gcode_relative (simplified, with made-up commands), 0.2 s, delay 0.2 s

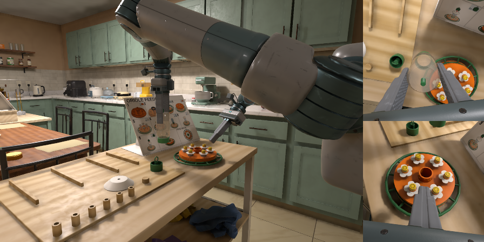R 636 -30 903, 14 69 -71, 98 -20 0, 0. L 697 192 1009, 0 0 -100, 64 -77 0, 57. Base. Camera -90 626 1154, 82 -55 -17, -56 -83 0

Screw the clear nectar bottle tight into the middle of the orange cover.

T2 G91 G1 X-7.8 Y-24.5 Z-4.1 A-0.2 B-0.1 C8.8 S52.6
